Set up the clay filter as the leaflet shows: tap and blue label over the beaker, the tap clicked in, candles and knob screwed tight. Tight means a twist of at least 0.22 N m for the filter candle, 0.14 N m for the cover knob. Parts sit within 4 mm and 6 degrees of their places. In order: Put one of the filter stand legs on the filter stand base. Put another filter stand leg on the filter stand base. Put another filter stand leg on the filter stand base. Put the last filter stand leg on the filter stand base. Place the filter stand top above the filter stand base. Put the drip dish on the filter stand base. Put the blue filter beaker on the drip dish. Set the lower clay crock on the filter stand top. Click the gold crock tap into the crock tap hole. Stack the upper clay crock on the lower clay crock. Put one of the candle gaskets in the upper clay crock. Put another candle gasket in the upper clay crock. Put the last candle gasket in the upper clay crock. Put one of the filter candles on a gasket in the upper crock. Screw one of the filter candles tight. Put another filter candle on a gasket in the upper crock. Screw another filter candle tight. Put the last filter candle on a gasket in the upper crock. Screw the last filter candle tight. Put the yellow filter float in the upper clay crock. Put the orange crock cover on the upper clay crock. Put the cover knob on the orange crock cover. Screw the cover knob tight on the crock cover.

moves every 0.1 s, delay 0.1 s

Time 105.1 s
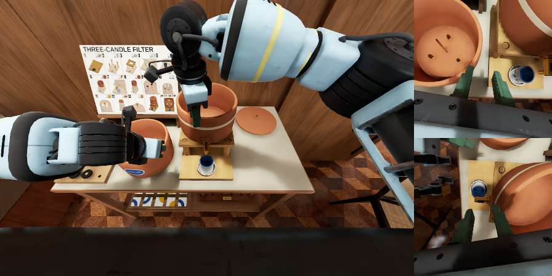C551 R493572319500600500465500594033e566529299 L457597315509586550599500483034e375550269 E500551

R482522480500482500500 L452507487483504503500
R482524480500482500500 L452507488483504504500
R482524479499481500500 L453506490484504505500
R482524479499481500500 L453506492484504505500
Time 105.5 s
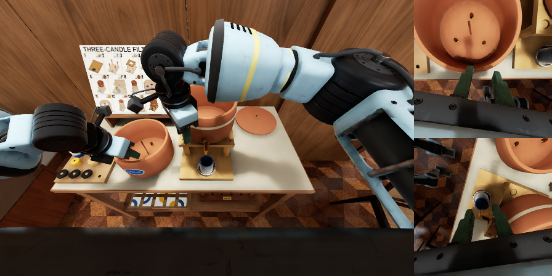C551 R486581312500600501443500582033e562533300 L438599310507595530598499478034e367547257 E500551

R482524479500482500500 L455507494484503504500
R482524479500482500500 L459509495486503504500e496495490
R481523479500481500500e483509498 L470511496490503504500
R482523480500481500500 L481510498493502502500
